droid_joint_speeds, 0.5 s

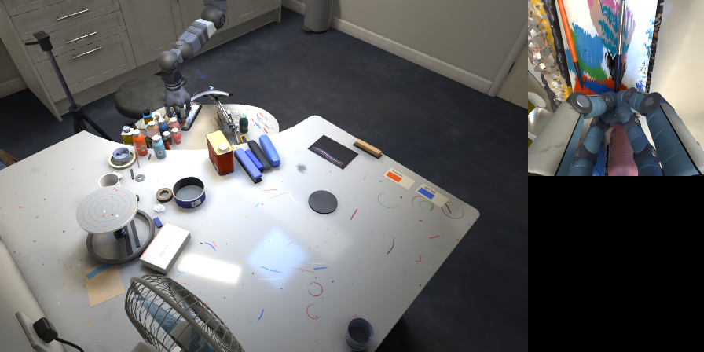R joints -8 6 79 -1 -86 -64, 326 50 30, -1 0 -100, 28 96 0, 0, tips 0 -7 146, 8 1 147, -1 8 146, -9 0 147. Torso joints 503. Base. Camera 973 1041 953, -51 -44 -74, -66 76 1

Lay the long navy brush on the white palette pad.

[0.00, 0.00, 0.00, 0.00, 0.00, 0.00, 0.89, 0.000, -0.038, 0.011, 0.044, -0.001, 0.016, 0.000, 0.042, 0.014, -0.041, 0.001, 0.016, 0.000, 0.000, 0.000, 0.000]
